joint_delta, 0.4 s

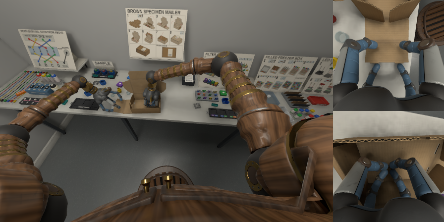R joints 16 87 -114 84 92 -58 29, 702 41 15, 1 13 -99, 79 61 9, 13, tips 0 -15 172, 18 -1 175, 1 18 175, -14 -1 172. L joints 58 70 -94 77 101 -76 54, 718 325 37, -6 -50 -87, -77 -53 35, 90, tips 0 55 179, 55 0 179, 0 -54 179, -55 0 179. Torso joints 382. Base. Head -8 56. Camera 105 -8 765, 56 -8 -83, -14 -99 0

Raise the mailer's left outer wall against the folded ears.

R498489495492496508497513t500490506i504501502m499504503r491501505 L494513507541502500549501t500500500i500500500m500500500r500500500 T498 B500500500
